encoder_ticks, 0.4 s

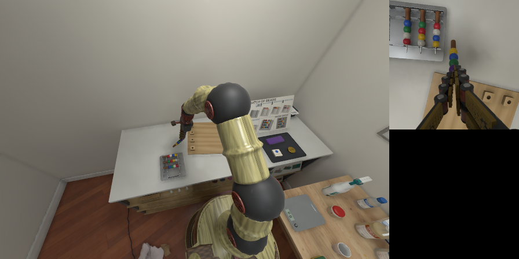R joints -10 18 28 91 16 40 80, 608 156 986, 4 18 -98, 99 14 7, 1. Torso joints 259. Base. Head -11 51. Camera 53 179 1746, 62 -12 -77, -19 -98 0
1929,2247,2362,3087,2226,2504,2959,1,259,0,0,2048,1924,2623

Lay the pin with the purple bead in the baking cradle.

1997,2135,2479,3208,2589,2501,2611,0,259,0,0,2048,1924,2623
